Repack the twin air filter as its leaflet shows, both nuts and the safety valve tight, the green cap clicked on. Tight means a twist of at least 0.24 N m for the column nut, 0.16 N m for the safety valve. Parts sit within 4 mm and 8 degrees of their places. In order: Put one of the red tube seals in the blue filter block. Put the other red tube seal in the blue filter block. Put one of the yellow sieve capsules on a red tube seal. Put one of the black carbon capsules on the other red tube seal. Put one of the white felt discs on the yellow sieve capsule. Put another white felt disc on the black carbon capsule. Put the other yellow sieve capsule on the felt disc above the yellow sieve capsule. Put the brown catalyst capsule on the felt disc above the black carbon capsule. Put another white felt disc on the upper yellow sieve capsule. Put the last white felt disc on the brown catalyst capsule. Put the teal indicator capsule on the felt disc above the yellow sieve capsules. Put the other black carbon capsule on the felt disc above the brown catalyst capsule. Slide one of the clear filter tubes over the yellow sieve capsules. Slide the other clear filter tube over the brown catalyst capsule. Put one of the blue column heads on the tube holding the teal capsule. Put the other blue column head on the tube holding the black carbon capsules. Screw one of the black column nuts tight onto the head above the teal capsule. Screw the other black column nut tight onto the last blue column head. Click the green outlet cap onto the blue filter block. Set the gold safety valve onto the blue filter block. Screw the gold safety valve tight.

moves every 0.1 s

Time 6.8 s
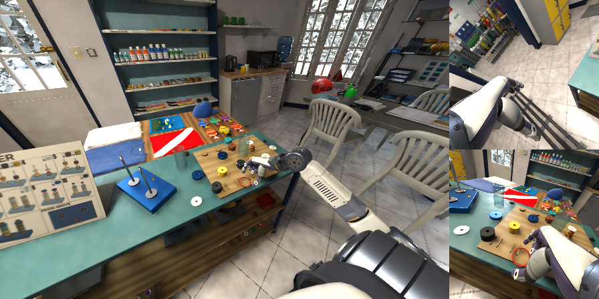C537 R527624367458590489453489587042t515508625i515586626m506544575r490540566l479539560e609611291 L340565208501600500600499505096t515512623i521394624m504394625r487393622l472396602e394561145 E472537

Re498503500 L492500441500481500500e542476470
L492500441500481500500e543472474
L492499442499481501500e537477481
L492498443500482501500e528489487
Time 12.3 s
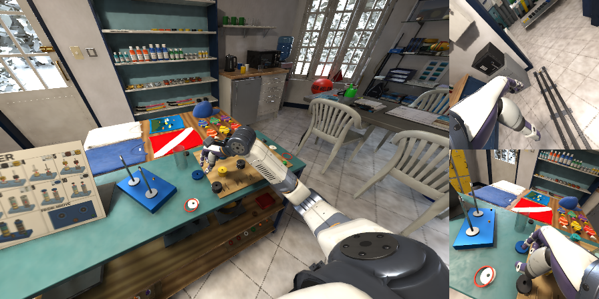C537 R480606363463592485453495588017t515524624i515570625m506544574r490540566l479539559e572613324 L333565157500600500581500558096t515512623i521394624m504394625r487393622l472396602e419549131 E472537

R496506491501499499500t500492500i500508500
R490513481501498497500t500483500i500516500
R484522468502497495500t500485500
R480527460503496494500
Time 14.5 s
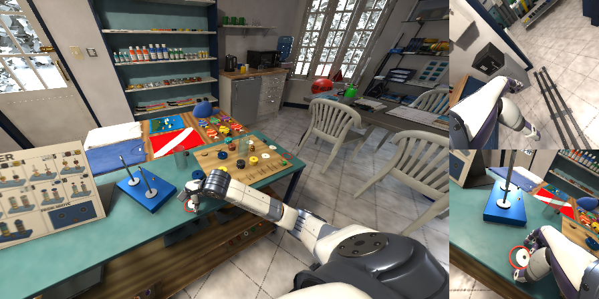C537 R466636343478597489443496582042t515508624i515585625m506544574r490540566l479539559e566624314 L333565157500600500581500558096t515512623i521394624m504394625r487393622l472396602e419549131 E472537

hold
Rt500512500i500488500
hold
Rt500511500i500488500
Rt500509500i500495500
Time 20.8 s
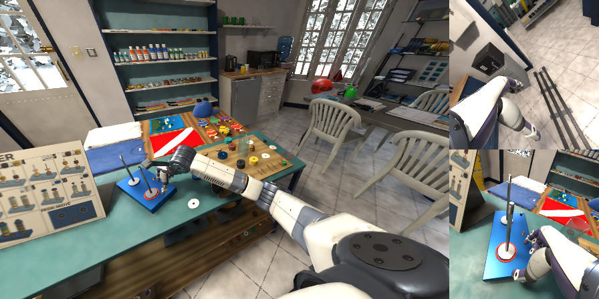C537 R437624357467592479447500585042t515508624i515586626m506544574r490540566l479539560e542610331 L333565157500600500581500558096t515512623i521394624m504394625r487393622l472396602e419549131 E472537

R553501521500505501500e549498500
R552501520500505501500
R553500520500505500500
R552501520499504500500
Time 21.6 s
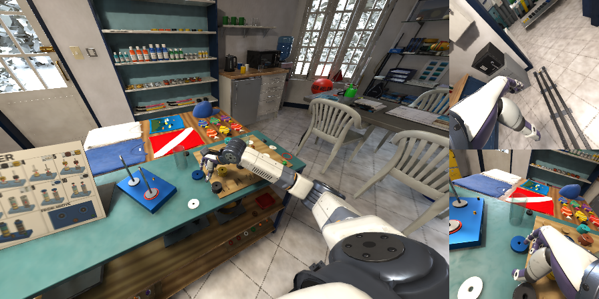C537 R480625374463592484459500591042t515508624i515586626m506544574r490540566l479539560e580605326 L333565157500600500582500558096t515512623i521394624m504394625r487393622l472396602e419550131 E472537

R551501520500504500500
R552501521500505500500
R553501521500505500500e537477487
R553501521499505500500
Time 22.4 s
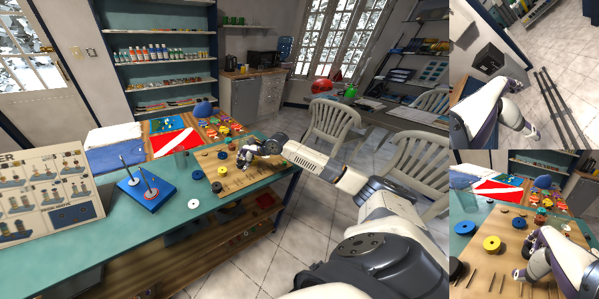C537 R520625390460591488471500596042t515508624i515586626m506544574r490540566l479539560e608588315 L333565157500600500581500558096t515512623i521394624m504394625r487393622l472396602e419550131 E472537

R553500521500505500500
R552501520500504500500
R553501520500504500500
R553501521500505500500
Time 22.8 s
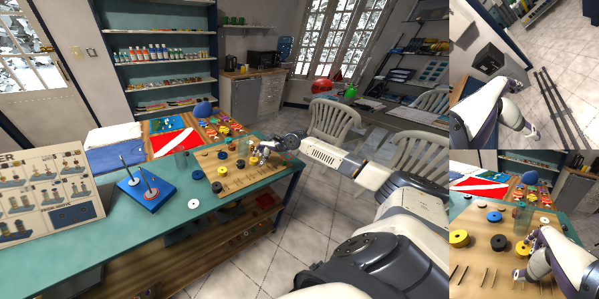C537 R544625400459591491477500597042t515508624i515586626m506544574r490540566l479539560e615579311 L333565157500600500581500558096t515512623i521394624m504394625r487393622l472396602e419550131 E472537

R552500521500505500500
R552501520500505500500
R552501520500505500500
R552501520500505500500
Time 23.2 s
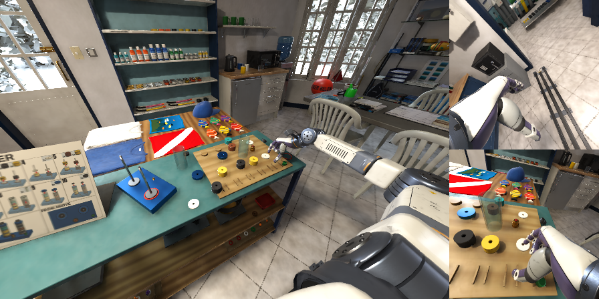C537 R563626407459591493483500599042t515508624i515586626m506544574r490540566l479539560e616577310 L333565157500600500581500558096t515512623i521394624m504394625r487393622l472396602e419550131 E472537

R552501521500505500500
R551501520500505500500
R544501517500504500500
R533500513500503500500
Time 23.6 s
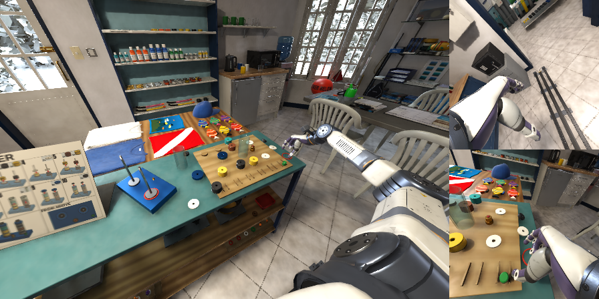C537 R586626416457590496491500600042t515508624i515586626m506544574r490540566l479539560e613581312 L333565157500600500581500558096t515512623i521394624m504394625r487393622l472396602e419550131 E472537

R520500508
R509500504
hold
hold
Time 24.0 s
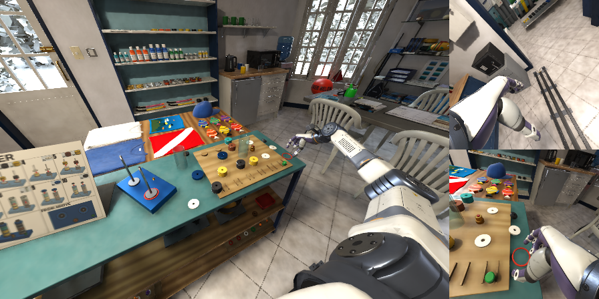C537 R592626419457590497492500600042t515508624i515586626m506544574r490540566l479539560e611582315 L333565157500600500581500558096t515512623i521394624m504394625r487393622l472396602e419550131 E472537

hold
R500508505
R500516510
R499522512
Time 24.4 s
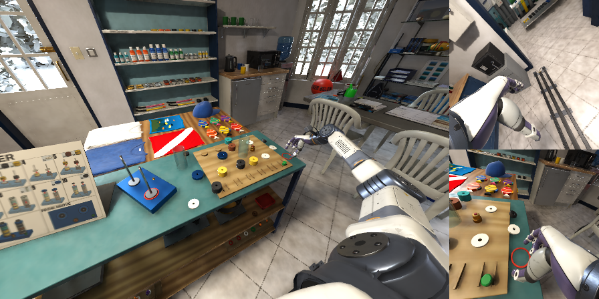C537 R592629421457590497492500600042t515508624i515586626m506544574r490540566l479539560e608584317 L333565157500600500581500558096t515512623i521394624m504394625r487393622l472396602e419550131 E472537

R500522511
R500519507
R500513503
R499507501
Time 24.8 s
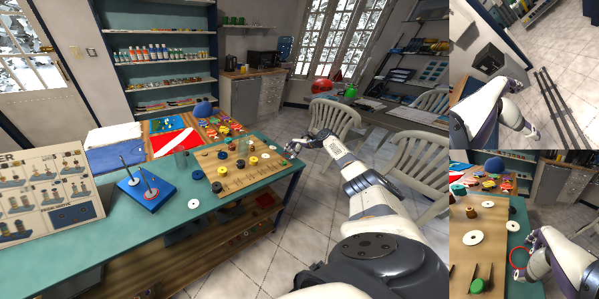C537 R591637424457590497492500600042t515508624i515586626m506544574r490540566l479539560e603588321 L333565157500600500581500558096t515512623i521394624m504394625r487393622l472396602e419550131 E472537

hold
R500501500
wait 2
Rt500511500i500489500
hold
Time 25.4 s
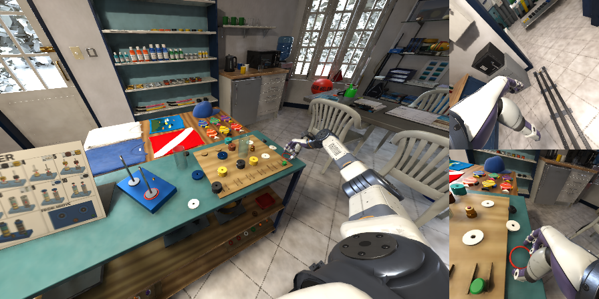C537 R591637424458590497492500600039t515509625i515583626m506544574r490540566l479539560e602588321 L333565157500600500581500558096t515512623i521394624m504394625r487393622l472396602e419550131 E472537

Rt500511500i500489500
Rt499498500i500498500
Rt500503499i501494499m500500499r500500499l500500499
Rt500505499i501493498m500500497r500500497l500500498
Rt500508499i501491498l500500497
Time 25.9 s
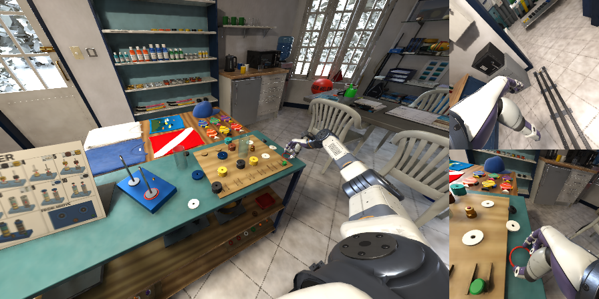C537 R591637424458590497492500600028t516515624i516574625m506544572r490540564l479539558e602588321 L333565157500600500581500558096t515512623i521394624m504394625r487393622l472396602e419550131 E472537

Rt500508499i501491499m500500497r500500497
Rt500508499i501491499m500500497r500500497l500500498
Rt500508499m500500497r500500497l501501498
Rt500509499i501490498m500500497r500500497l501501498
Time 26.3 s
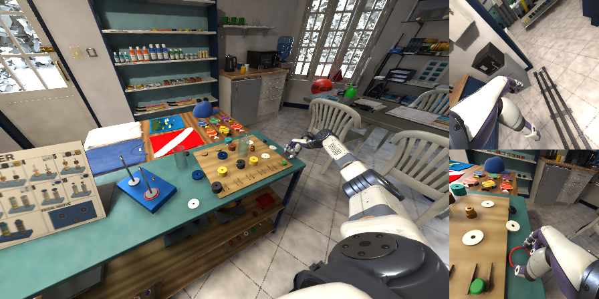C537 R592637424458590497492500600025t516518624i516572625m506544569r490540561l479540555e602588321 L333565157500600500581500558096t515512623i521394624m504394625r487393622l472396602e419550131 E472537

Rt500510499i501489498m500500497l500501498
R498496500t500512499i501488498m500500497r500501498l500500498
R495485499
R485473496500499500500t500512498i501488497m500501497r500501498l500501498
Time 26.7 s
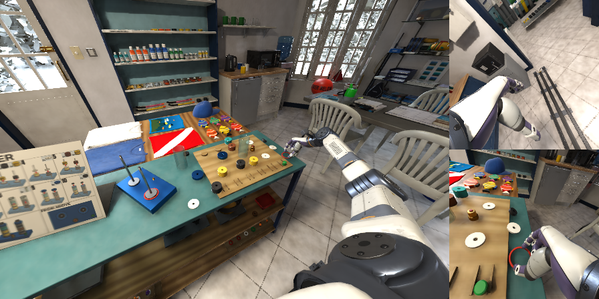C537 R590633423458591497492500600025t516518625i516572625m506544565r490541559l479540553e603588320 L333565157500600500581500558096t515512623i521394624m504394625r487393622l472396602e419550130 E472537

R471467492500497500500t500507499i500492499r500501498e516486490
R459468488500495500500t500506499i500494499e516484489
R453472486500495500500t500508499i500492499r499501499l500501499
R450474486500495501500t500509499i501491498r499501499
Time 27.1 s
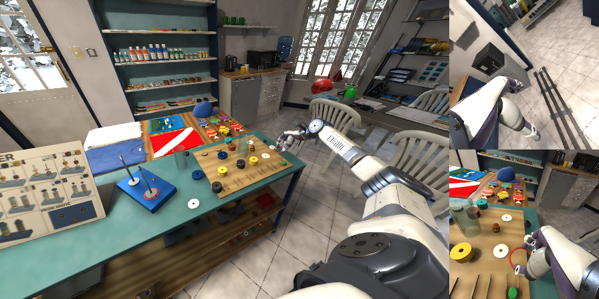C537 R573621418458591494486500599025t516517625i515572625m506545563r490542557l478542551e610582317 L333565157500600500581500558096t515512623i521394624m504394625r487393622l472396602e419550131 E472537

R450475486500494501500t500511498i501489497
R449475486500494501500t500512498i501488497
R449475486500494500500
R449475486500495500500
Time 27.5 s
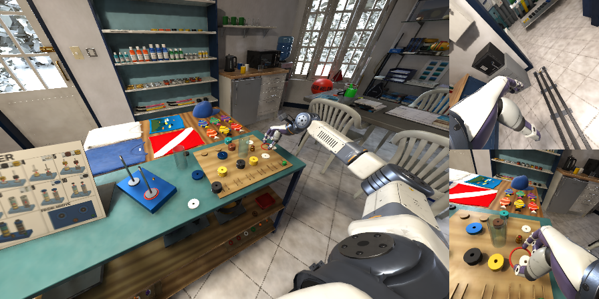C537 R555612413459591492479500598026t515517625i515571625m506545563r490543556l478542551e610580317 L333565157500600500581500558096t515512623i521394624m504394625r487393622l472396602e419549131 E472537

R449475486500495500500
R449475486500494501500
R450475486499494501500
R450476486499495500500
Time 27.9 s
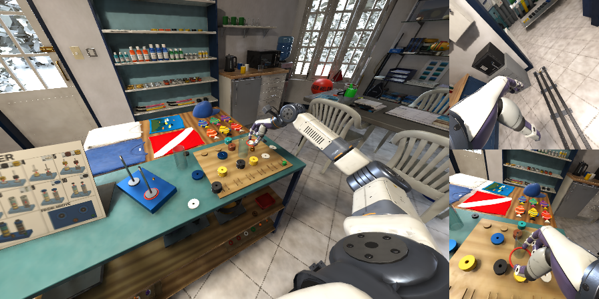C537 R532600406459590488471500596026t515517625i515571625m506545563r490543556l478542551e604582323 L333565157500600500581500558096t515512623i521394624m504394625r487393622l472396602e419549131 E472537

R449476485500495500500
R447477485500494500500
R448480485500494500500t500511498i501490498
R446482485500494500500t500509498i501491498
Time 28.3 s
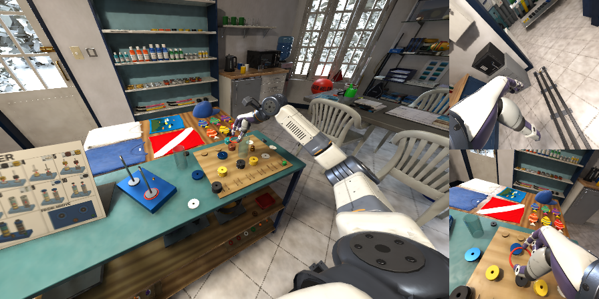C537 R510591400461591485464500593026t515517624i515571625m506545563r490543556l478542551e593584331 L333565157500600500581500558096t515512623i521394624m504394625r487393622l472396602e419549131 E472537

R445485485500495501500t500505499i501496499
R445487485500495501500t500504499l501499501
R445490484500494500500m500500501r500500501e464499517
R445493484500494500500t500506499i500495499
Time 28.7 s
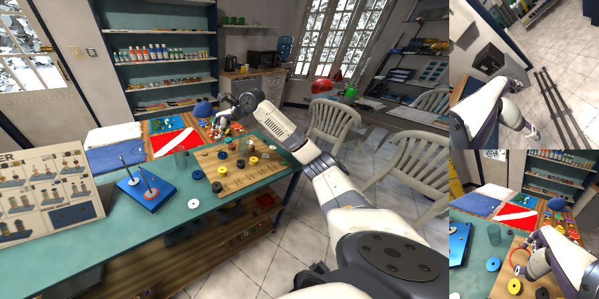C537 R488586393462591481456500590026t515517624i516571625m506545564r490542557l478541552e578585338 L333565157500600500581500558096t515512623i521394624m504394625r487393622l472396602e419549131 E472537

R444496484500495500500t500507499i500493499
R444498484500495500500t501509499i501492498m500500499r500501499l500500499
R443499484500495500500t501510499i501490498
R444500485500495500500t501512499i501489498
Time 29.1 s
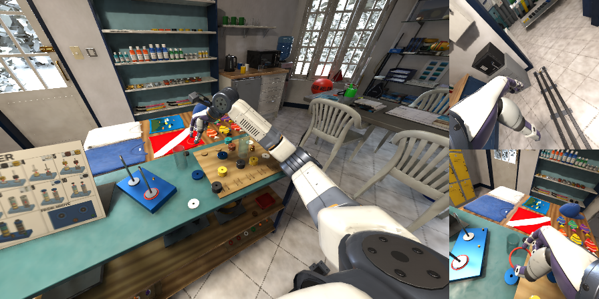C537 R468585388463591479451500587026t515517624i515571625m506545563r490543556l478541551e561585343 L333565157500600500581500558096t515512623i521394624m504394625r487393622l472396602e419549131 E472537

R444500484500495501500t501513498i501488497
R444501484500495501500
R444501484500495500500t500508499i501492499
R443501484500495500500t500504500i501496500
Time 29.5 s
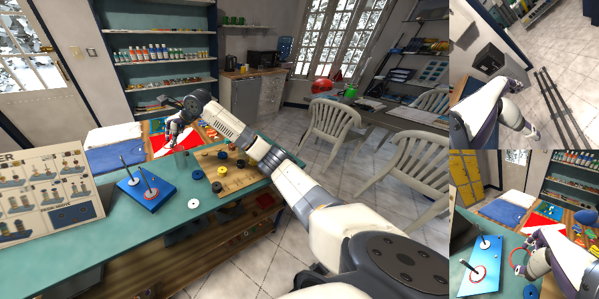C537 R442586380465590475444501583026t515517624i515571625m506545563r490543556l478541551e542584344 L333565157500600499581500558096t515512623i521394624m504394625r487393622l472396602e419549131 E472537

R444500484501495500500t500505499m500500501l500500501e456489497
R443501483501495501500t500504499r500499501
R445501484501496501500t500505499i500495499
R445503484500496500500t500507499i500493498l501500500
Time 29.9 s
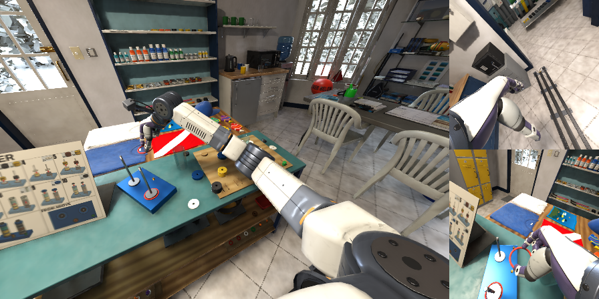C537 R419587373467590473438500578026t515517624i515572625m506545564r490542557l478541552e523580342 L333565157500600500581500558096t515512623i521394624m504394625r487393622l472396602e419550131 E472537

R444503484500496500500t501509499i501492498m500500499r500501499
R450504486500497500500t500510499i501490498
R461504489t500512499i501489498l500500499
R476503493t501512498i501488497
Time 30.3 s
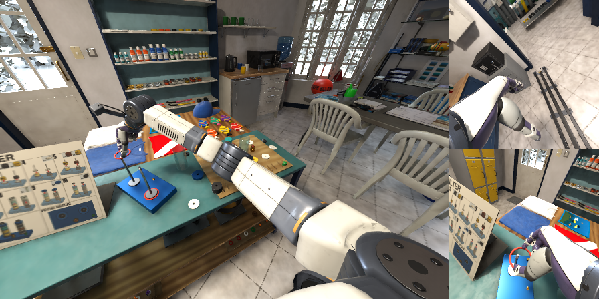C537 R401588368468590472435501576026t515517624i515572625m506545563r490543556l478541551e506574336 L333565157500600500581500558096t515512623i521394624m504394625r487393622l472396602e419550131 E472537

R490501497
Rt501508499i501492499
Rt500504499i500496499
Rm500500501l501500501
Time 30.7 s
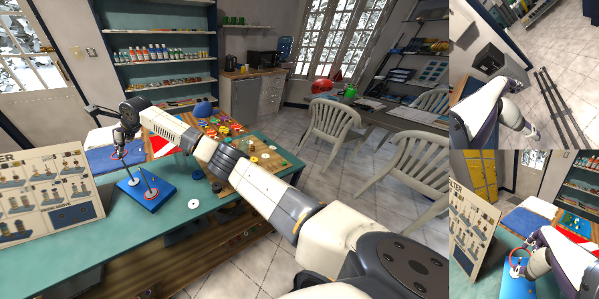C537 R399588367468590472435501576026t515517624i515571625m506545563r490543556l478541551e503574334 L333565157500600500581500558096t515512623i521394624m504394625r487393622l472396602e419550130 E472537

R500500501500500501500r500499501
R500502501499500503500m500500502
R500506502497500505500t500506499i501495499m500500501
R501519503497500505500t500508499i501493499m500500499
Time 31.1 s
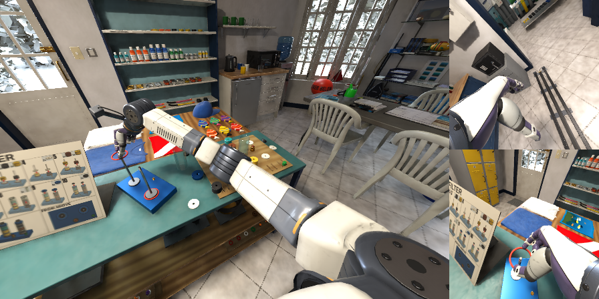C537 R398590368464588470435499576026t515517624i515571625m506545565r490542557l479541552e504576335 L333565157500600500581500558096t515512623i521394624m504394625r487393622l472396602e419550131 E472537

R500532502498500503500t500509499i501492498r500501499
R500541500t500510499i501490498l500500499
R499544500t501512499i502489498e506521496
R500545500t501513498e505520496
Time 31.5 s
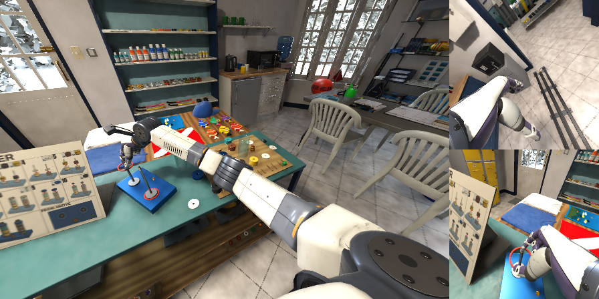C537 R398604368462587469435499576026t515517624i516571625m506545563r490543556l478541551e507584333 L333565157500600500581500558096t515512623i521394624m504394625r487393622l472396602e419550131 E472537

R500544500i501488497e504520494
R500541500t500508499i500492499e502518493
R500538500t500504499i500496499
R500529500m500500501l500500501
